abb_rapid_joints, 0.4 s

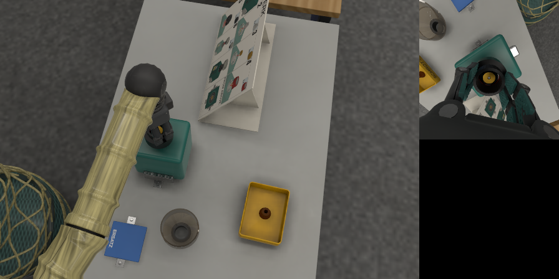R joints 106 18 88 88 106 93 -138, 749 94 221, 0 1 -100, -48 88 1, 55. Torso joints 467. Camera 868 -387 1275, 1 39 -92, 100 -3 0
MoveAbsJ [106.1,18.0,88.0,88.3,105.5,92.9,-138.4], vmax, fine, tool0;
g_MoveTo 54.8;
Set_torso [467.4];

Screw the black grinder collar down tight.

MoveAbsJ [107.6,18.1,85.9,88.5,106.9,91.1,-115.6], vmax, fine, tool0;
g_MoveTo 44.1;
